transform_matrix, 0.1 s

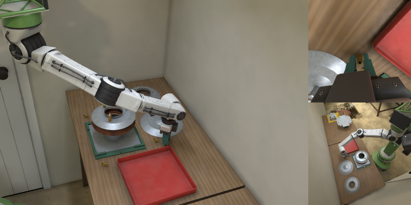R 800 -351 22, 0 0 -100, -85 -53 0, 23. Base. Camera 5 -1142 1044, 54 61 -58, 78 -63 6
matrix: 0.529 -0.849 0.001 0.800 -0.849 -0.529 -0.003 -0.351 0.003 0.000 -1.000 0.022; gripper: 0.023
base: 0.000 0.000 0.000

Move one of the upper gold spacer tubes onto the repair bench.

matrix: 0.529 -0.849 0.002 0.801 -0.849 -0.529 -0.003 -0.350 0.003 0.000 -1.000 0.022; gripper: 0.027
